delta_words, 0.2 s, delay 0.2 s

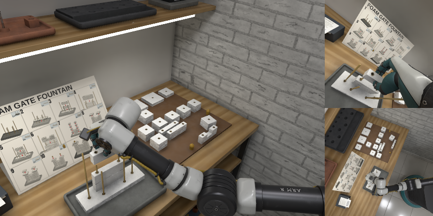R -155 584 607, 0 100 2, -67 -1 74, 17, tips 15 30 124, 23 62 125, 7 61 125, -10 43 56, -22 42 51. Base. Camera 1575, 3 56 83, 100 -6 0

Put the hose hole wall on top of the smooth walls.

R left 1 down 1 near 4 tipaway 0 close 15t502519494i499492497m499491496r500500500l500500500 B500500500
